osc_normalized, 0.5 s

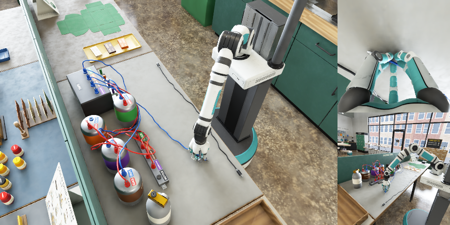R 526 345 16, 0 0 -100, 9 -100 -1, 17, tips 0 -16 148, 14 -5 147, 11 13 148, -10 13 148, -20 -5 148. Base. Camera 1008 910 1285, -30 -56 -78, -88 47 0

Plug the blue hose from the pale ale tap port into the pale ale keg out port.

[0.004, 0.001, -0.004, 0.000, 0.000, 0.000, 0.90, 0.000, 0.122, -0.084, -0.182, 0.062, -0.136, -0.106, -0.141, -0.133, 0.105, -0.145, -0.134, 0.220, 0.074, -0.132, 0.000, 0.000, 0.000]
